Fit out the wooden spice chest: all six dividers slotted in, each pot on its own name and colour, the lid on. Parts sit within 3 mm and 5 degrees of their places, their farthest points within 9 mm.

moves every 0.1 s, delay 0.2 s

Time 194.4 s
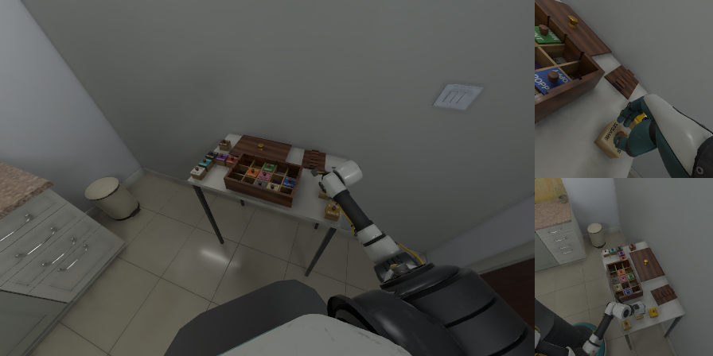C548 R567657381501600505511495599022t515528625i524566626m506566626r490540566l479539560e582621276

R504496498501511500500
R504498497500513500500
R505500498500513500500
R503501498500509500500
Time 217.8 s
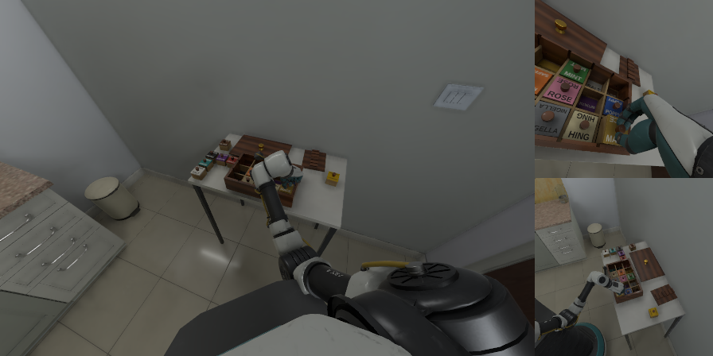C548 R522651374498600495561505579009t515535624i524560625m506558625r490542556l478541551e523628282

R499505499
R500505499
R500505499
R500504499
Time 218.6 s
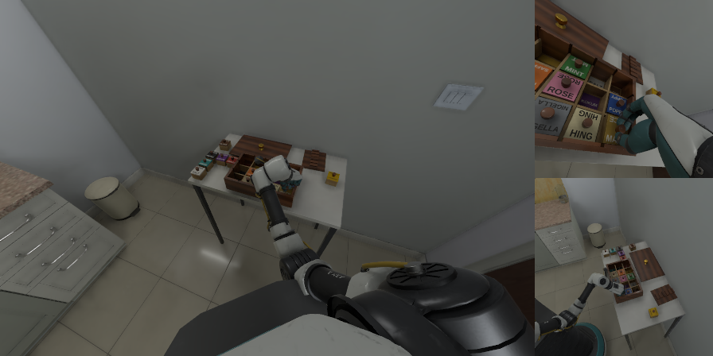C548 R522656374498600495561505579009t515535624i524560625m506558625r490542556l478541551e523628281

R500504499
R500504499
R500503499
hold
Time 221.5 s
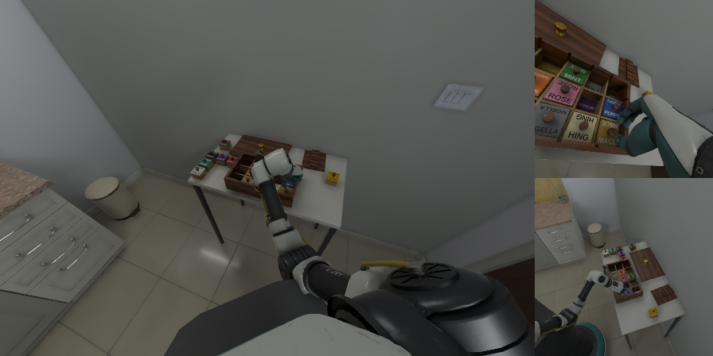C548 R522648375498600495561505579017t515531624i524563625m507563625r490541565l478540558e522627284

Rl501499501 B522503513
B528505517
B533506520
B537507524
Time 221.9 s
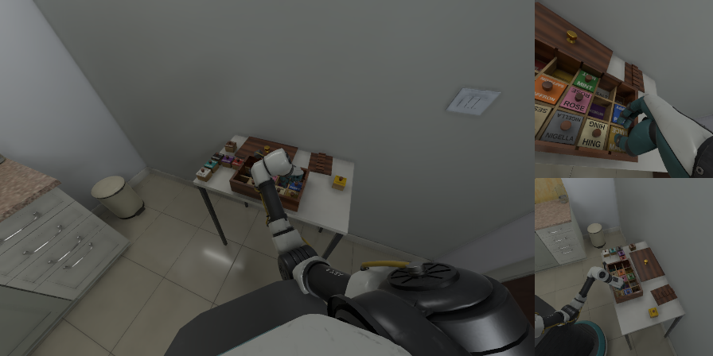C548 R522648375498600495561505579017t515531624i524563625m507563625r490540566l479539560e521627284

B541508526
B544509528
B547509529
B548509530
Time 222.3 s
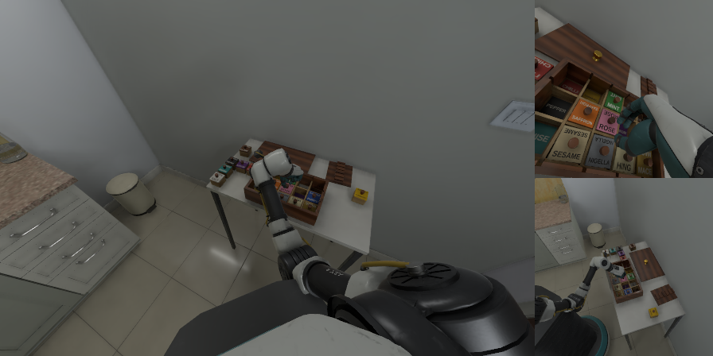C548 R522648374498600495561505579017t515531624i524563625m507563625r490540566l479539560e521627284

B548509531
B549510531
B547510530
B545509528
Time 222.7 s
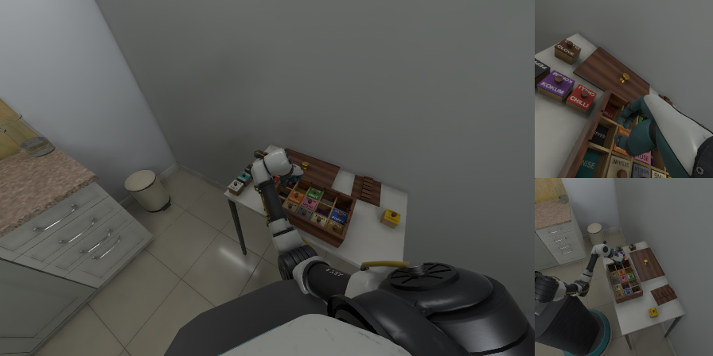C548 R522648374498600495561505579017t515531624i524563625m507563625r490540566l479539560e522627283

B543508527
B539507525
B535507523
B530506519
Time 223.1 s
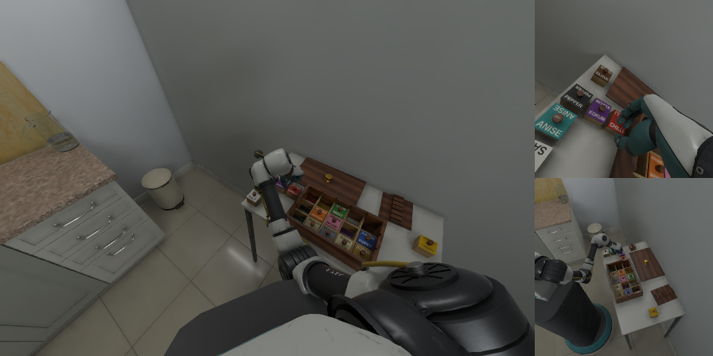C548 R522648374498600495561505579017t515531624i524563625m507563625r490540566l479539560e523627283

B525504515
B518503512
B512502508
B506501504
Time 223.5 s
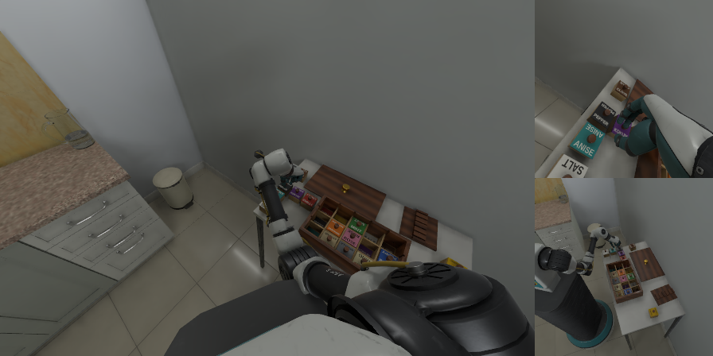C548 R523648373498600495561505579017t515531624i524563625m507563625r490540566l479539560e523627282

hold
hold
hold
hold
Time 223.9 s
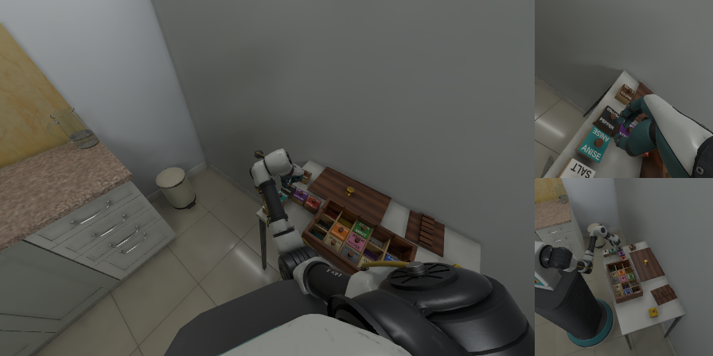C548 R522648374498600495561505579017t515531624i524563625m507563625r490540566l479539560e522627283

hold
hold
hold
hold
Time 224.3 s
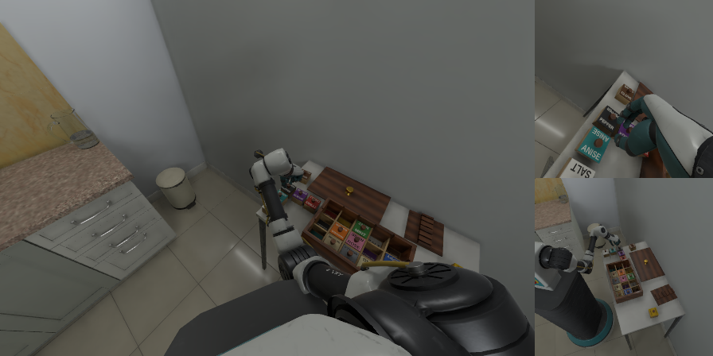C548 R522648374498600495561505579017t515531624i524563625m507563625r490540566l479539560e522627283

R500496499500499500500t500497500i500502500m500503500
R501494501500497500500
R504493504500493500500i500502500
R507493507500489500500
R510493511500485501500
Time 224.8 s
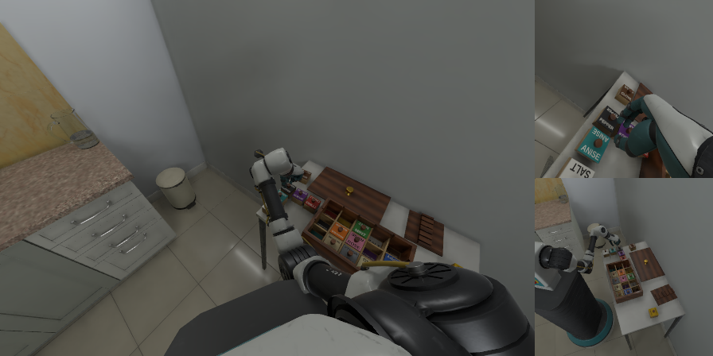C548 R523647375498600495559505581021t515529624i524564625m507565625r490540566l479539560e523627284

R512494514499482501500
R513495516499479501500
R513496516499478501500
R513496516500478501500
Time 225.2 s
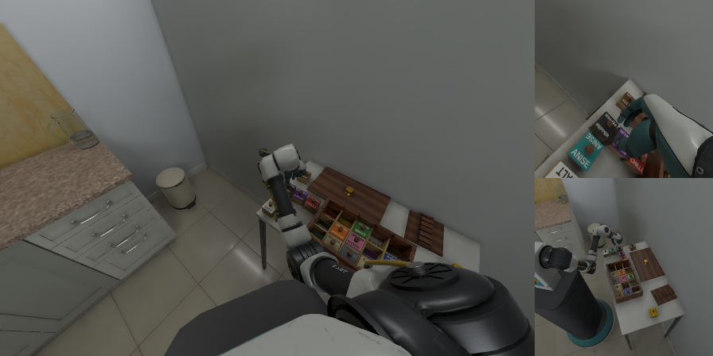C548 R527645380499600493540507591022t515528624i524565625m507566625r490540566l479539560e532626288

R513497515500479500500
R513497515499479500500
R513498515499479500500
R514498516499478501500
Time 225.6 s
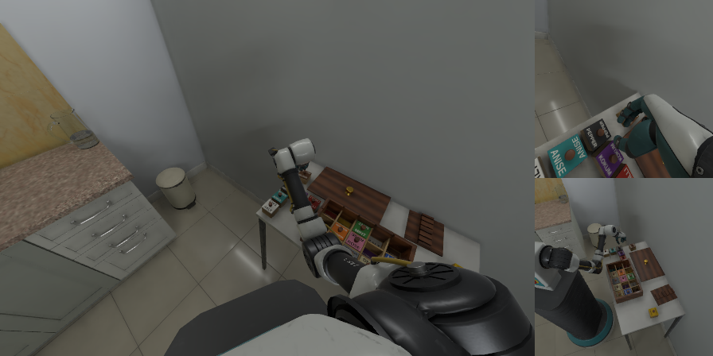C548 R532645386500600492512508599022t515528624i524565625m507566625r490540566l479539560e542624293

R514498516499478501500
R514499516500478500500
R513500516500479500500
R513502515499479500500
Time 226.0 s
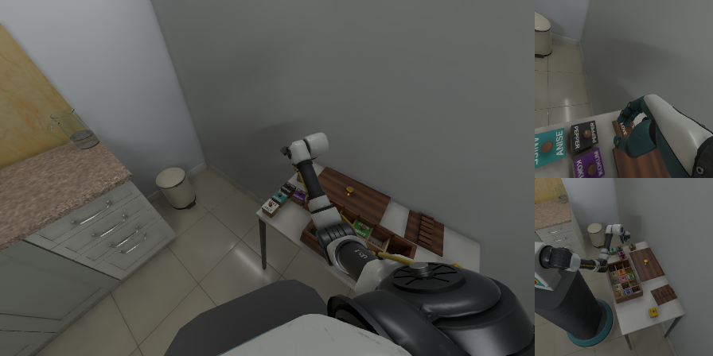C548 R537645393502600490482510598022t515528624i524565625m507566625r490540566l479539560e551619300

R513502515499478500500
R513505515499478500500
R514508515500479500500
R513514514500481500500
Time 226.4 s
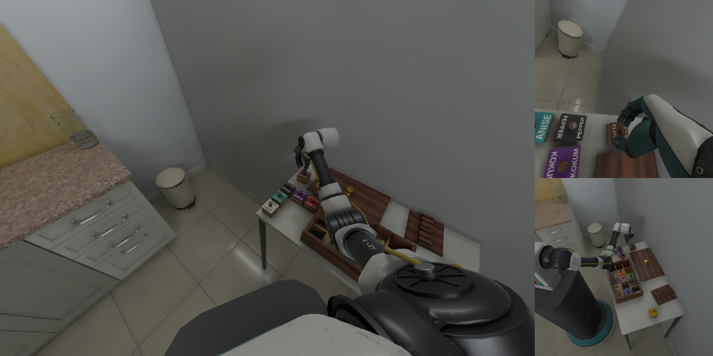C548 R543646399505599490455511588022t515528624i524565625m507566625r490540566l479539560e555611307

R511518512500483499500
R506517507500488499500
R502513502500494500500
R500507499500498500500
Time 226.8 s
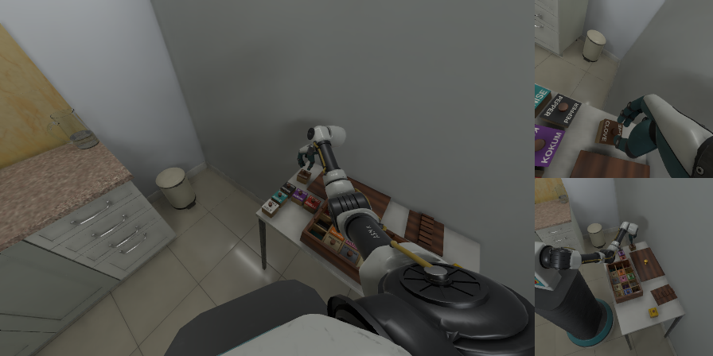C548 R548653405508599491434512574022t515528624i524565625m507566625r490540566l479539560e554603314

R499503498
hold
hold
hold
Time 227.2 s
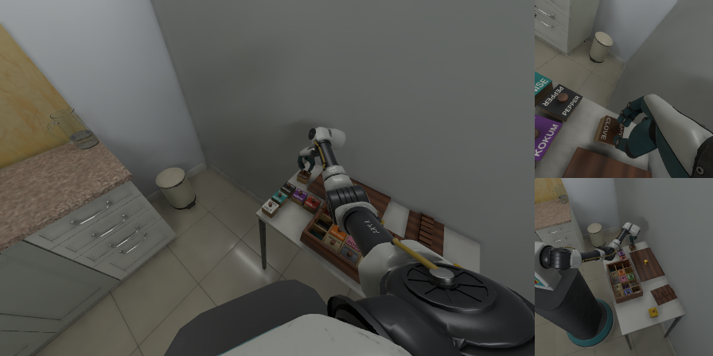C548 R548656405508599491432512572022t515528624i524565625m507566625r490540566l479539560e553602315

R499503498
R499508498
R499510498
R499508499
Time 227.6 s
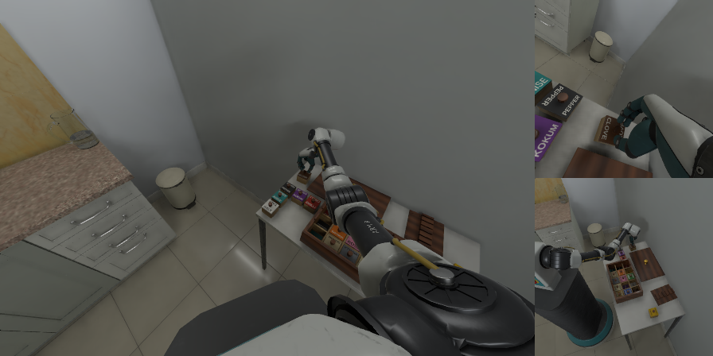C548 R548658405508599491432512572022t515528624i524565625m507566625r490540566l479539560e553602315

R499505499
R499501498
hold
hold
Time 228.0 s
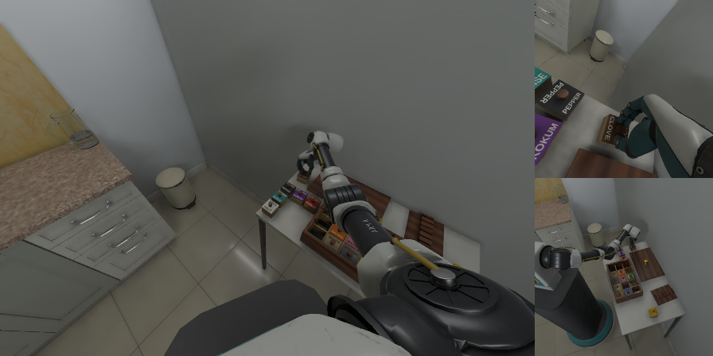C548 R548661406508599491432512572022t515528624i524565625m507566625r490540566l479539560e552601316

hold
Rt500505500i500495500m500496500
R500499498
Ri500495500m500496500
Rt500503500i500495500m500495500
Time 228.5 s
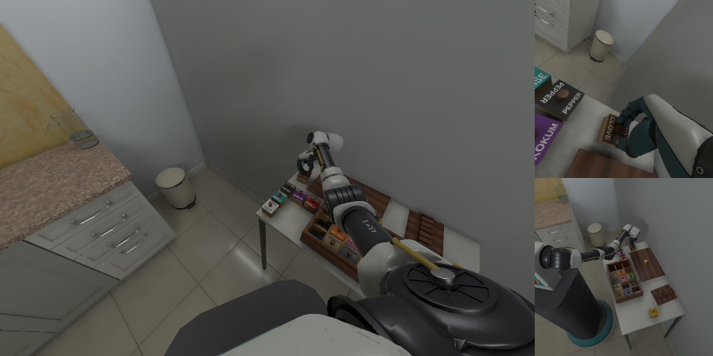C548 R548661405508599491432512572016t515531624i524562625m507563625r490540566l479539560e552602315

R499498499t500503500i500495500
Rt500499500i499500500m500495500
Rt500502499i499498499m500500499
R499498498t501508498i499497499m500499499r500500499l500500498
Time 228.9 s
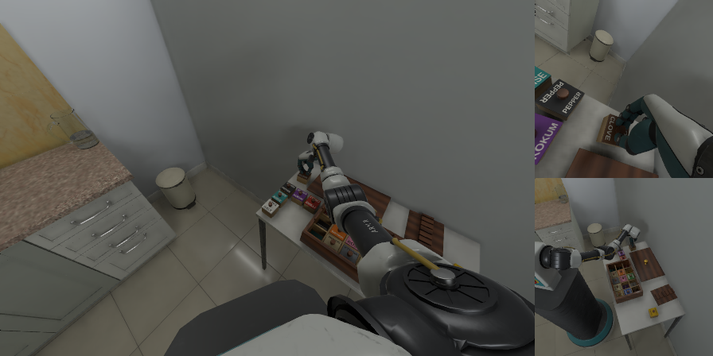C548 R548662406508599491432512572012t515532625i524558626m507559625r490540566l479539560e552601316

Rt501512497i499495499m499498499r500500497
Rt501508498i499496499l501500497
Rt500507498i499495498m500496499r500500497
R499497498t501507498r500500497l501501497
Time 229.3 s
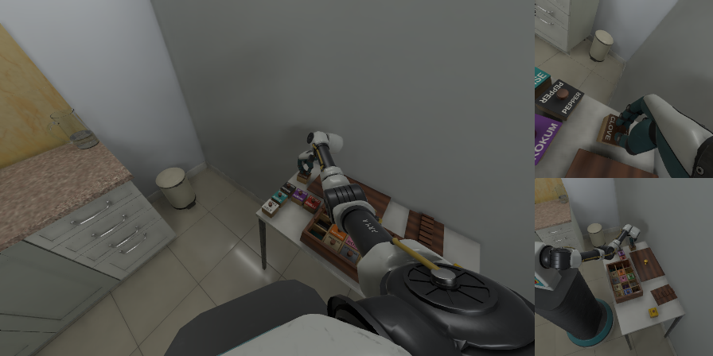C548 R548661406508599491432512572010t515534624i524559626m506559625r490540563l479539558e552601316

R499495498
R500490498t501509498r500500497l500500498
R500484498r500500497l500500498
R500474498l500500498
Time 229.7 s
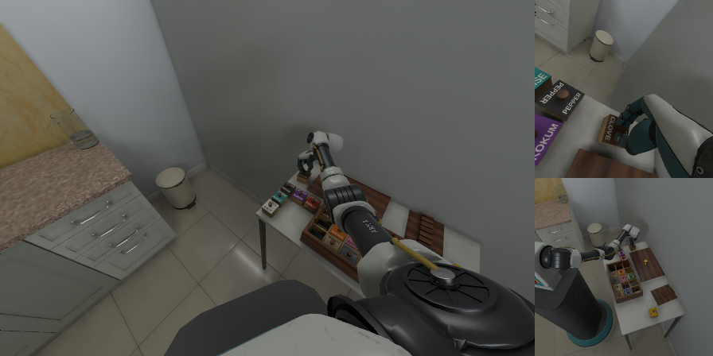C548 R548660405508599491432512572010t515533624i524558625m507559625r490540560l479540555e552602315

R499462498t500509497i499494498m499496498r500501498l500501498
R499453498t501510496m499495497
R499452498r500501499l500501499
R499460498t501510497r499501499l500501499
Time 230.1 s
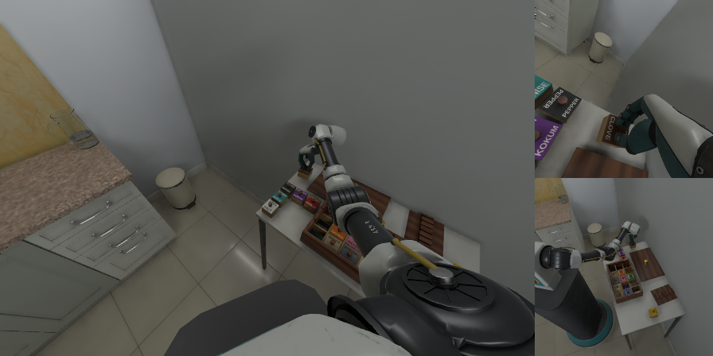C548 R548648405508599491432512572009t515534624i524558625m506559625r490541558l479540552e555602315

R500472499m500496498
R499484499
R499492499r500501499l500501499
hold
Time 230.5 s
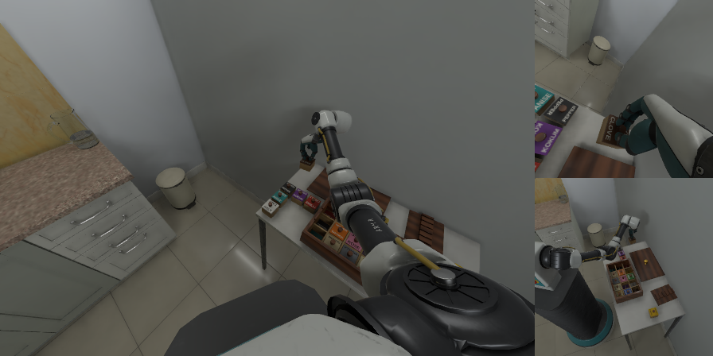C548 R548637405508599491432512572009t515534624i524558625m506559625r490541557l478541552e556600316

hold
B499500499
B495503491
B487510475
B479517457
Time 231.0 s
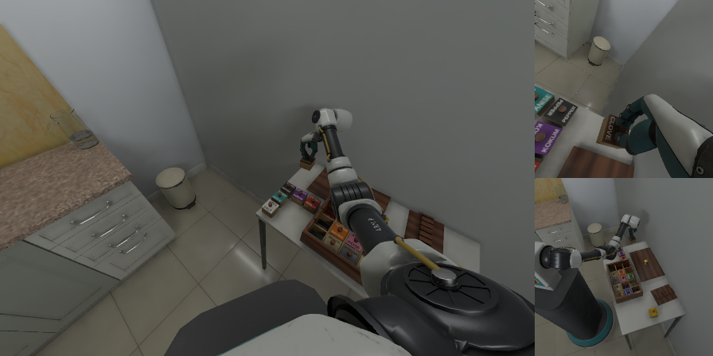C548 R548637405508599491432512572009t515534624i524558625m506559625r490542556l478542551e556600315

B472522444
B467525436
B466527433
B468526436
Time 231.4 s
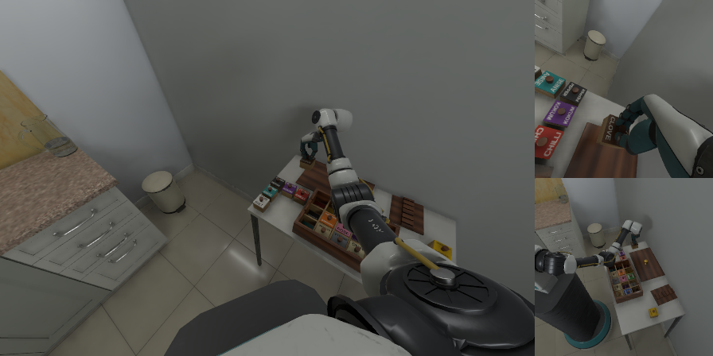C548 R547636404508599491432512572009t515534624i524558625m506559625r490542556l478542551e558600310

B472522444
B479516457
B488510474
hold
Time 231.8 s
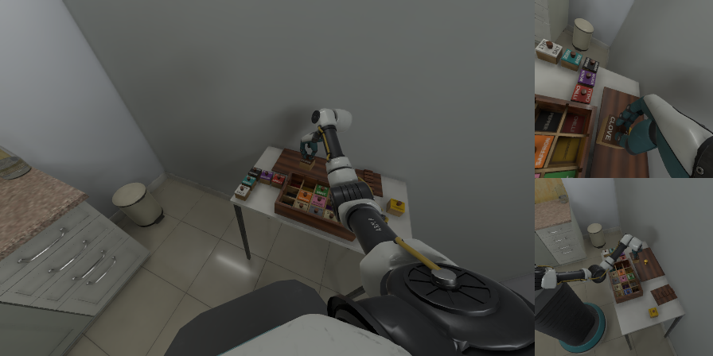C547 R547636406508599491432512572009t515534624i524558625m506559625r490542556l478542551e556599316

hold
hold
hold
hold
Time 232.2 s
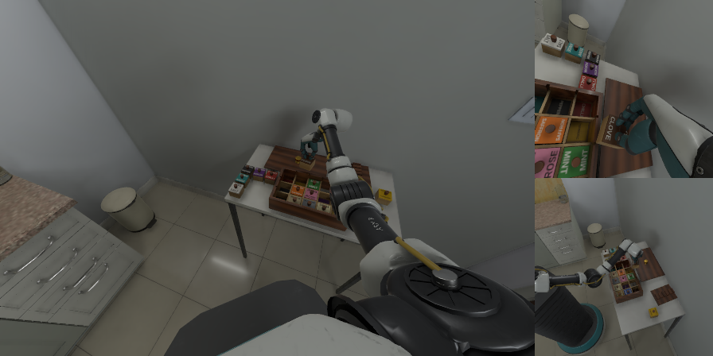C548 R548637406508599491432512572009t515534624i524558625m506559625r490542556l478542551e556599317

hold
hold
Rt500510497r500501500
hold
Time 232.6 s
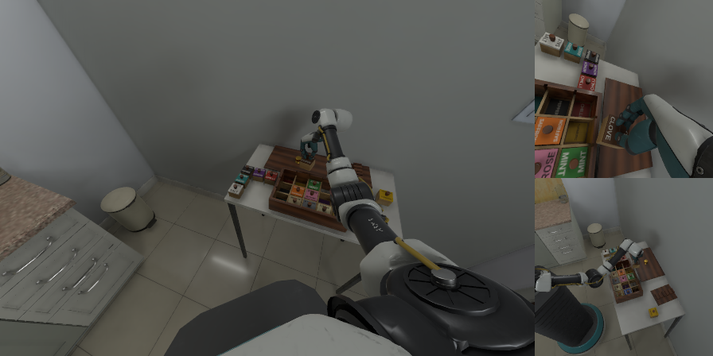C548 R548636405508599491432512572009t515534624i524558625m506559625r490542556l478542551e556600316

hold
hold
R500495497
R501493496
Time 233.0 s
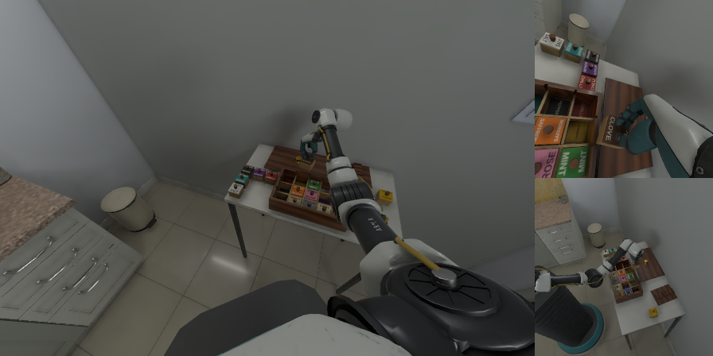C548 R548637405508599491432512572009t515534624i524558625m506559625r490543556l478542551e556599316

R504491495500499500500
R508490491501498501500
R519488482501496501500
R530489472502494502500
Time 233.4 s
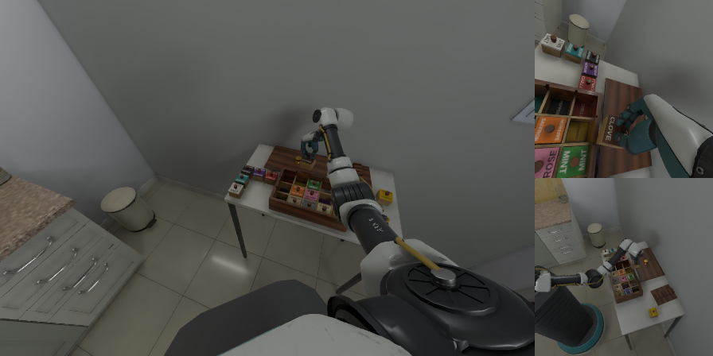C548 R549635405508599491431512572009t514534624i524558625m506559625r490543556l478542551e558600315

R540491464502492502500
R544494459503491503500
R547496457502491503500
R546500457502490504500
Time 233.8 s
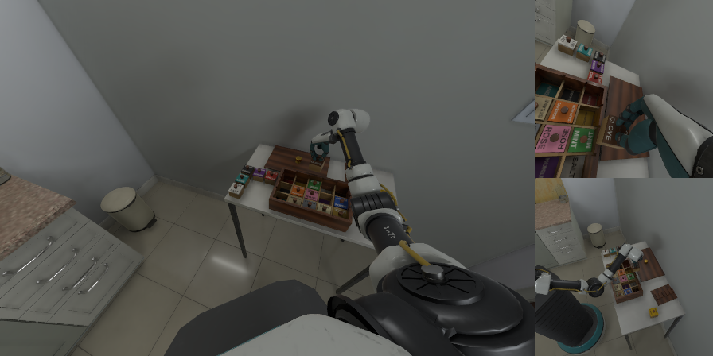C548 R561632394507600495425508566009t514534624i524558625m506559625r490543556l478542551e580602304

R544509459502490504500
R539519463502491503500
R526527475501495502500
R513529487500498501500
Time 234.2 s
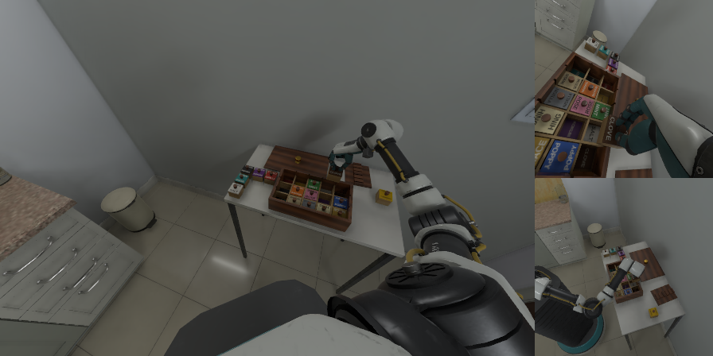C548 R578634379503600499417503556009t514534624i524558625m506559625r490543556l478542551e605589287

R503524496
R500516499
R499508500
R499503499
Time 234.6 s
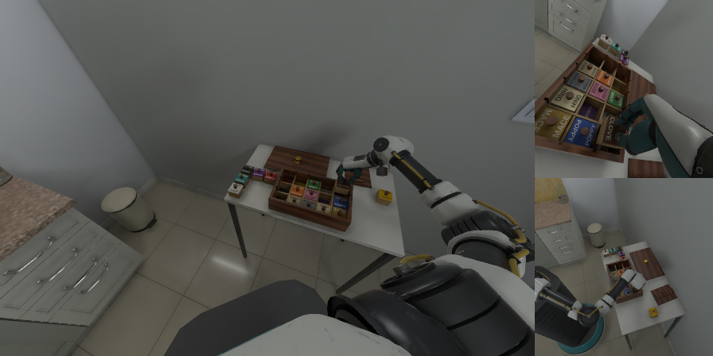C548 R583645374501600499415502553009t514534624i524558625m506559625r490543556l478542551e606590285

hold
hold
hold
hold
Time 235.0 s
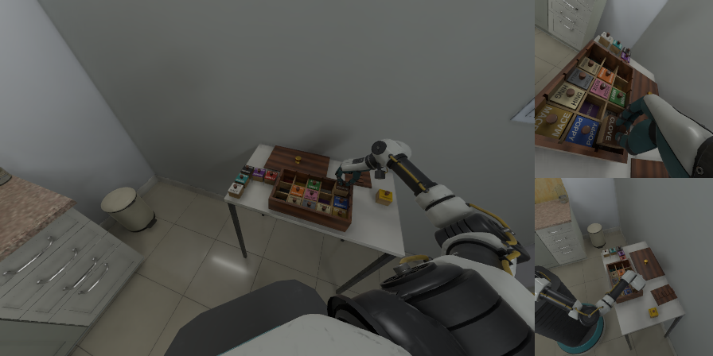C548 R583647374501600499415502553009t514534624i524558625m506559625r490543556l478542551e606591285

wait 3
R501499499
R502501500499500500500
R503502500498501500500
R503502500
R504501500499501499500
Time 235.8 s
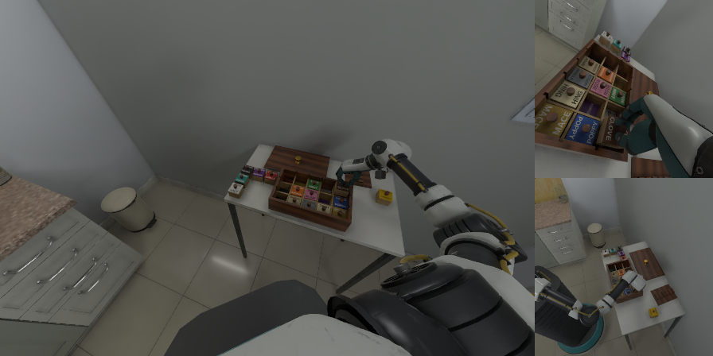C548 R584648374501600498415502553009t514534624i524558625m506559625r490543556l478542551e605592285

R503502500499501499500
R501502500
R499503499
R499504499
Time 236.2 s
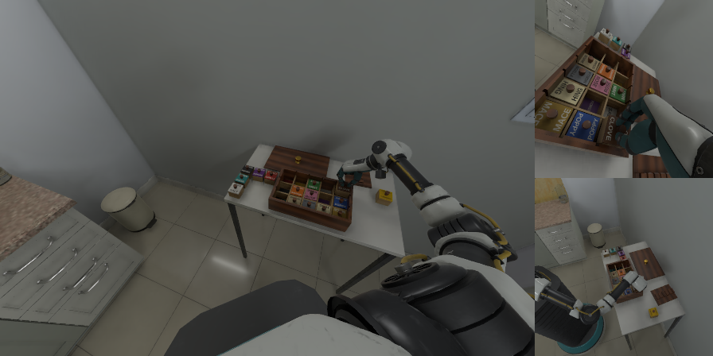C548 R586649375502600496416504554009t514534624i524558625m506559625r490543556l478542551e603593286

R499505499
R499505499
R499504499
R499504499
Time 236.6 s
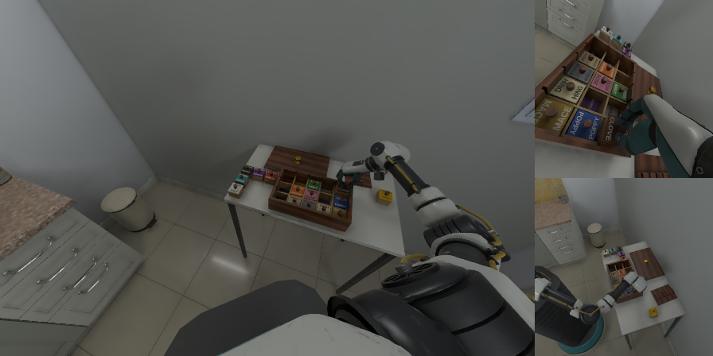C548 R586652375502600496416504554009t514534624i524558625m506559625r490543556l478542551e602595286

R499504499t501509498i499493498
R499504499
R499504499500500500500
R499504499
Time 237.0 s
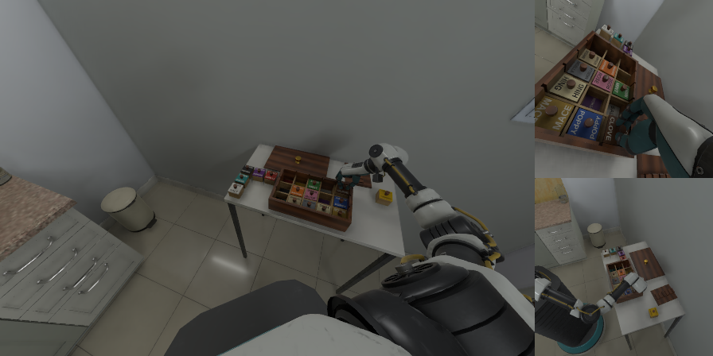C548 R586654375502600496416504554009t514534624i524558625m506559625r490543556l478542551e601596286

R499505499
R499504499
R499504499
R499504499
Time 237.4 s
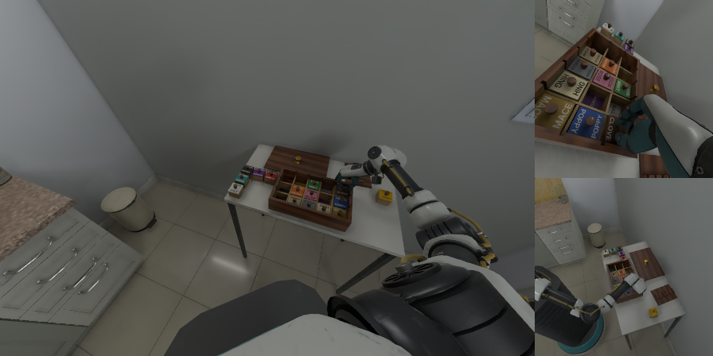C548 R586657375502600496416504554009t514534624i524557625m506559625r490543556l478542551e600598287

R499505499t502510497
R499504499
R499502499
hold
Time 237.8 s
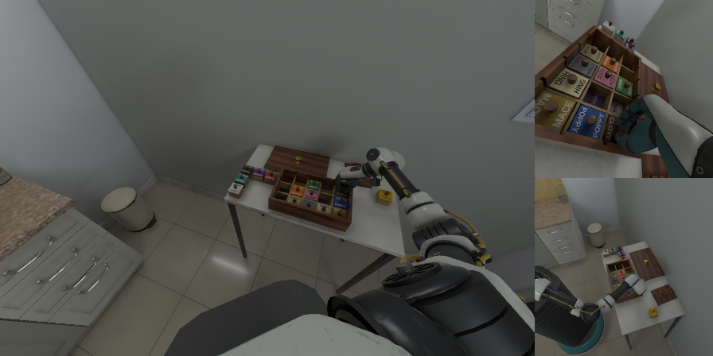C548 R585659375502600496416503554009t515534624i524558625m506559625r490543556l478542551e599599287

hold
R500499498t501505499i499497499m500498500
R500498498t500499500i500499500m500499500
Rt500498500i500502500m500502500
Rt500497500i500503500m500503500
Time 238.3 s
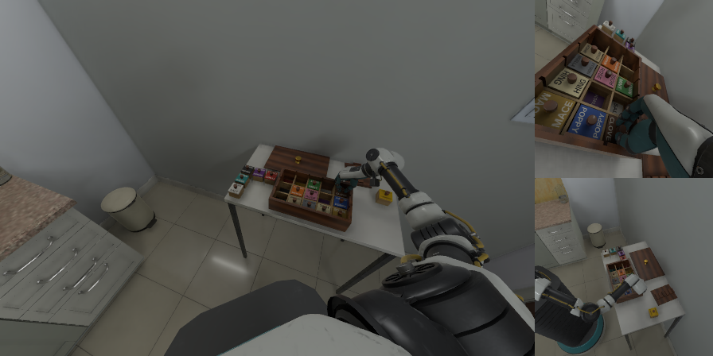C548 R586659375502600496416504554009t515534624i524558626m506559625r490543556l478542551e599599287

R499498499
Rm500501500
hold
R499497499t500494501i500504500m500502500r500498502l500499501
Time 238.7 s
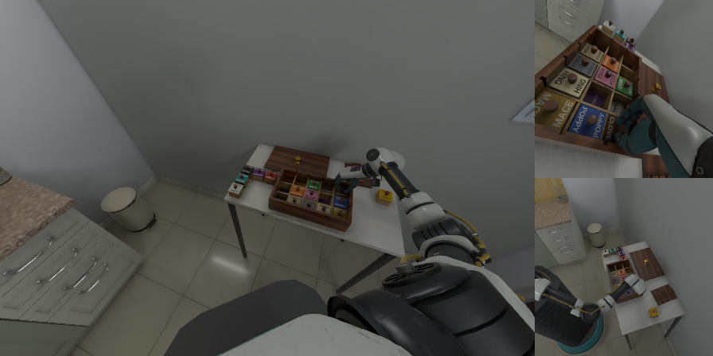C548 R586659375502600496416504554014t514533624i525561626m506562625r490543556l478542551e599599287

R499494499t500493501m500503500r500499504l501498505
R497489500500501500500t501492500r500497505l500498504
R493482502500502500500t501493500i499501500r500499506l501498506
R482477509501505500500
